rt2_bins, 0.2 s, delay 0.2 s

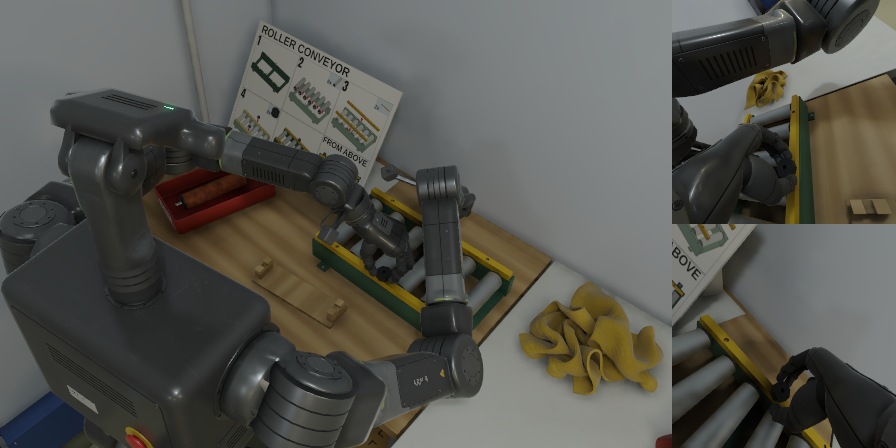R 619 -144 82, 0 -1 -100, 100 7 0, 30, tips 15 24 124, 23 70 126, 6 70 125, -10 40 64, -21 39 56. L 444 -111 84, 0 1 -100, -29 96 1, 20, tips 17 -31 124, 24 -66 125, 5 -66 125, -10 -41 58, -21 -41 52. Base. Camera -247 -435 1026, 58 36 -73, 54 -84 1

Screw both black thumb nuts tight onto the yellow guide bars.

0 128 128 128 128 129 197 173 128 128 128 128 128 128 128 128 128 128 128 128 128 128 128 129 128 128 129 128 59 240 128 128 128 128 128 128 128 128 128 128 128 128 128 128 128 128 128 128
